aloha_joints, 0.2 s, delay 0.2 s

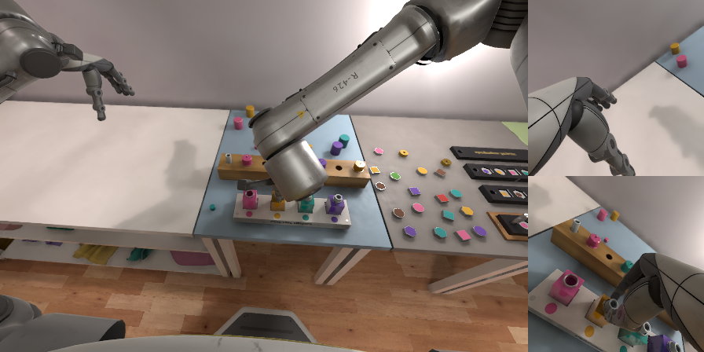R joints 111 33 -103 127 -120 73 -56, 451 -9 90, 0 0 -100, 100 2 0, 7, tips 16 33 134, 17 65 136, 7 49 68, -11 46 60. L joints 35 78 -14 118 68 -82 41, 608 441 234, 0 0 -100, -100 0 0, 104, tips 9 10 133, 25 -112 135, 6 -113 135, -11 -113 131. Torso joints 624. Base. Camera 132 8 538, 64 5 -77, 7 -100 0
[0.606, 1.365, -0.242, 2.063, 1.188, -1.440, 0.712, 1.00, 0.009, 0.010, 0.133, 0.025, -0.112, 0.135, 0.006, -0.113, 0.135, -0.011, -0.113, 0.131, 1.946, 0.575, -1.794, 2.214, -2.086, 1.281, -0.970, 0.07, 0.016, 0.033, 0.134, 0.017, 0.065, 0.136, 0.007, 0.049, 0.068, -0.011, 0.046, 0.060, 0.624, 0.000, 0.000, 0.000]

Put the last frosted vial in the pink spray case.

[0.605, 1.365, -0.242, 2.063, 1.188, -1.439, 0.712, 1.00, 0.009, 0.010, 0.133, 0.025, -0.112, 0.135, 0.006, -0.113, 0.135, -0.011, -0.113, 0.131, 1.973, 0.587, -1.774, 2.183, -2.038, 1.262, -1.027, 0.21, 0.014, 0.024, 0.134, 0.016, 0.077, 0.136, 0.007, 0.047, 0.077, -0.011, 0.045, 0.067, 0.624, 0.000, 0.000, 0.000]
